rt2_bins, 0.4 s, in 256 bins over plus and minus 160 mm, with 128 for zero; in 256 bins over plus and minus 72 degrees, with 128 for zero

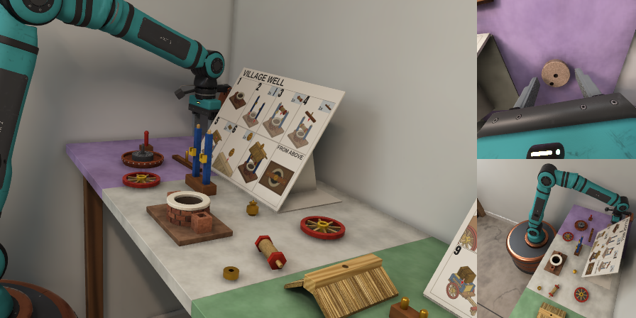R 748 79 38, 0 0 -100, 0 100 0, 70. Camera -79 -1075 396, 62 73 -29, 77 -63 8

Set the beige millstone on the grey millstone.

0 129 127 115 128 128 128 93
